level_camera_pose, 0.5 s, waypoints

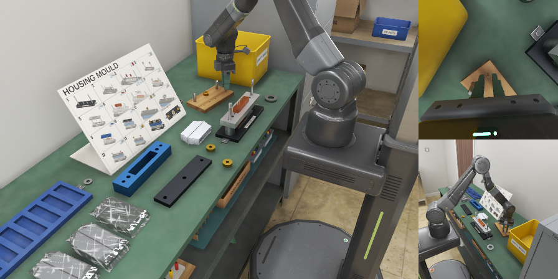R 54 711 1364, 1 100 0, 29 0 -96, 16. Base. Camera 761, -1 59 81, 100 2 0
R513678591501600500529500404016 B500500500

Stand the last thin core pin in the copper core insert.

R513682591500600501529500404016
